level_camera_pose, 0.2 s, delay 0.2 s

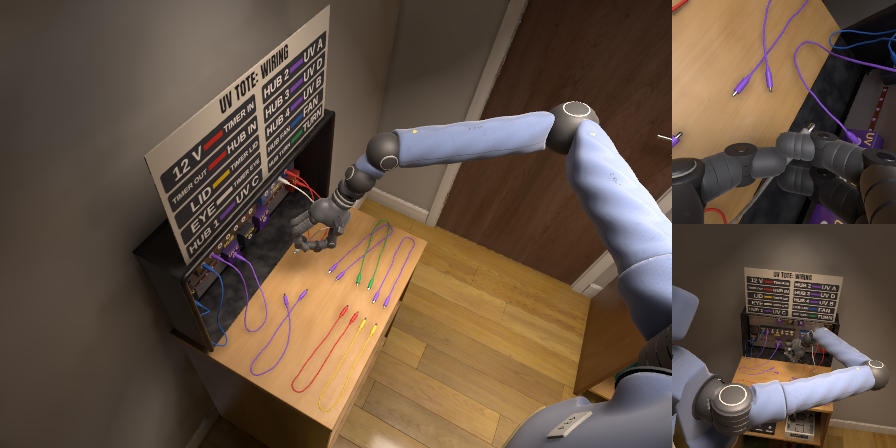R -21 993 679, -51 83 -24, -85 -53 -2, 0, tips 0 -9 158, 15 3 158, -15 5 159. Base. Camera 1132, 5 79 61, 100 -7 0
R495748420449583476415447498000t500500500i500500500m500500500 B500500500

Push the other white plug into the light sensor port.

R499739432416553493451418469000t500510494i500495497m500492496
